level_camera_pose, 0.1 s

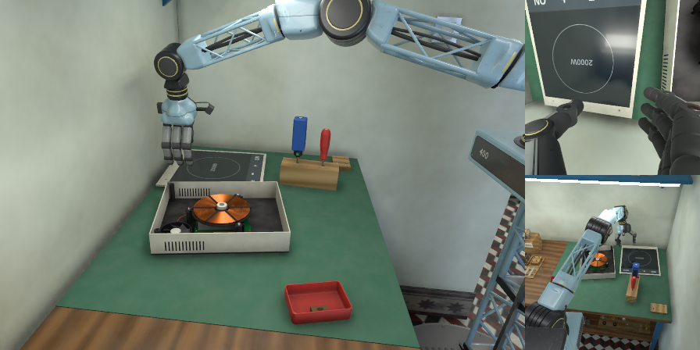R -230 428 1077, 2 98 20, -7 20 -98, 99, tips 0 -62 175, 30 60 178, 0 60 178, -30 60 178. Base. Camera 557, 2 43 90, 100 -4 0
R443607519502598520493520402099t500500500i500500500m500500500r500500500 B500500500

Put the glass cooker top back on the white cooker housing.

R442610519502598520493520402099
